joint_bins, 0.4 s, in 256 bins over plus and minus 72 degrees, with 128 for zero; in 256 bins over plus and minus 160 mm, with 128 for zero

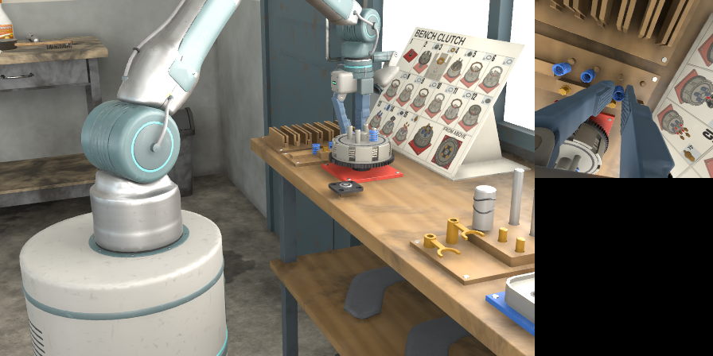R joints -17 38 83 -1 59 116, 632 175 38, 0 -1 -100, 99 -15 0, 16. Torso joints 84. Base. Camera -291 -1059 437, 46 83 -31, 87 -49 -3

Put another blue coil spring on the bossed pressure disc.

135 112 136 128 135 75 1 128 128 128 128
